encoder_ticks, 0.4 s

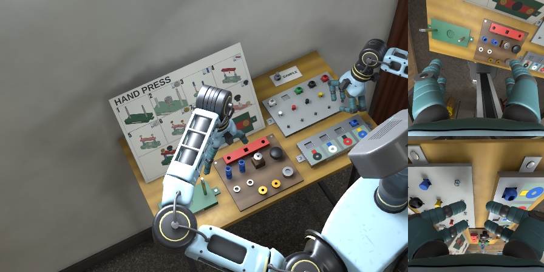R joints 11 68 -17 106 -94 77 33, 435 -325 37, 10 36 -93, -97 25 -1, 27, tips 19 -22 109, 19 22 109, -19 21 109, -19 -21 109. L joints 106 36 -90 97 -76 97 -28, 465 120 244, 0 0 -100, 0 -100 0, 112, tips 19 66 131, 19 -66 131, -19 -66 131, -19 66 131. Torso joints 677. Base. Camera -139 514 1458, 47 -27 -84, -64 -77 -11
2171,2826,1849,3249,978,2927,2423,27,19,-22,109,19,22,109,-19,21,109,-19,-21,109,3257,2457,1020,3156,1186,3155,1733,112,19,66,131,19,-66,131,-19,-66,131,-19,66,131,677,0,0,2048

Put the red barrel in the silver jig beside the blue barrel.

2486,2621,1721,2891,873,3055,2271,28,19,-22,109,19,22,109,-19,22,109,-19,-22,109,3257,2458,1020,3157,1186,3155,1734,112,19,66,131,19,-66,131,-19,-66,131,-19,66,131,677,0,0,2048
